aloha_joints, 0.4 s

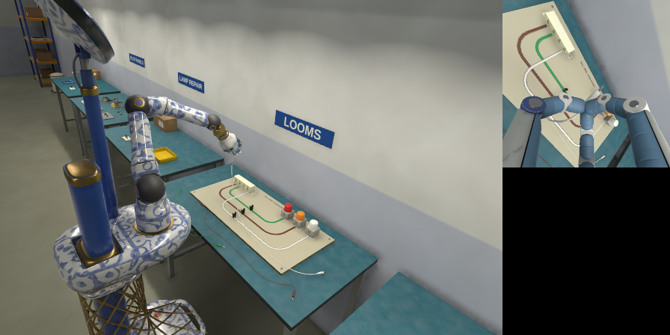R joints 96 -36 89 117 66 36 18, 569 100 359, 62 2 -78, 42 -85 31, 0, tips 0 -9 133, 5 3 132, -7 5 134. Torso joints 592. Base. Camera -325 -1015 1022, 59 66 -46, 77 -64 6
[1.670, -0.636, 1.555, 2.037, 1.150, 0.636, 0.322, 0.00, 0.000, -0.009, 0.133, 0.005, 0.003, 0.132, -0.007, 0.005, 0.134, 0.592, 0.000, 0.000, 0.000]

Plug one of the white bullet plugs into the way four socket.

[1.670, -0.636, 1.554, 2.037, 1.150, 0.636, 0.322, 0.00, 0.000, -0.002, 0.128, -0.002, 0.000, 0.126, 0.003, -0.002, 0.126, 0.592, 0.000, 0.000, 0.000]
